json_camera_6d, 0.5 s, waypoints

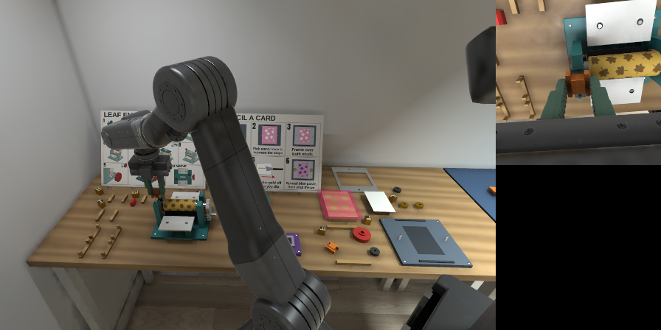R -288 81 867, 0 83 56, 100 2 -3, 28. Base. Camera 693, 0 -83 -56
{"arm": {"position": [-0.288, 0.081, 0.867], "rotation": [0.033, -0.557, 0.830, 0.999, 0.019, -0.027], "gripper": 0.028}, "base": [0.000, 0.000, 0.000]}

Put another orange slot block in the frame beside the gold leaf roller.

{"arm": {"position": [-0.288, 0.095, 0.877], "rotation": [0.033, -0.558, 0.829, 0.999, 0.035, -0.017], "gripper": 0.018}, "base": [0.000, 0.000, 0.000]}
